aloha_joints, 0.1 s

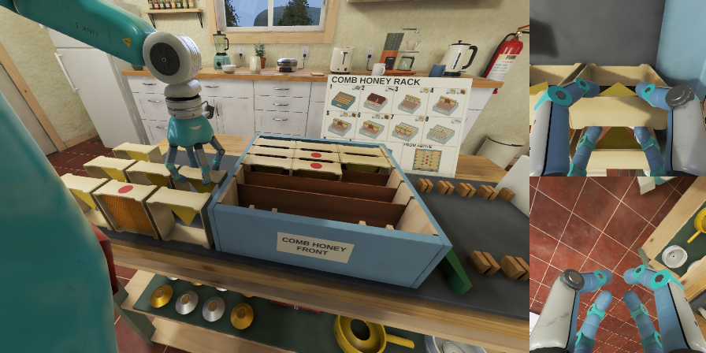R joints 53 100 -69 129 88 -68 21, 316 -424 213, 2 -2 -100, 92 38 1, 22, tips 0 -18 123, 18 0 123, 0 18 123, -18 0 123. L joints 21 90 -49 127 -106 67 35, 288 421 123, -1 -1 -100, 98 -19 -1, 55, tips 0 34 124, 34 0 123, 0 -34 123, -36 0 123. Torso joints 527. Base. Head 46 34. Camera 137 63 359, 58 59 -56, 72 -70 0
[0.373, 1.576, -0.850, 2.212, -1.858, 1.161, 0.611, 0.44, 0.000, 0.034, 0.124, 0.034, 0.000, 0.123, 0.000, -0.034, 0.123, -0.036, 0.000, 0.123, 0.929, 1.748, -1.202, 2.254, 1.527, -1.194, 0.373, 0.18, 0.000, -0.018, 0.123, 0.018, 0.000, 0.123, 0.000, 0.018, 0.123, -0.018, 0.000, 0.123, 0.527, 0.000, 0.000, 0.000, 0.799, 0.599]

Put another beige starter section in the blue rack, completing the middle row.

[0.381, 1.593, -0.839, 2.223, -1.837, 1.168, 0.609, 0.31, 0.000, 0.031, 0.123, 0.031, 0.000, 0.123, 0.000, -0.031, 0.123, -0.032, 0.000, 0.122, 0.928, 1.748, -1.202, 2.254, 1.528, -1.193, 0.372, 0.17, 0.000, -0.018, 0.123, 0.019, 0.000, 0.123, 0.000, 0.018, 0.123, -0.018, 0.000, 0.124, 0.527, 0.000, 0.000, 0.000, 0.797, 0.599]
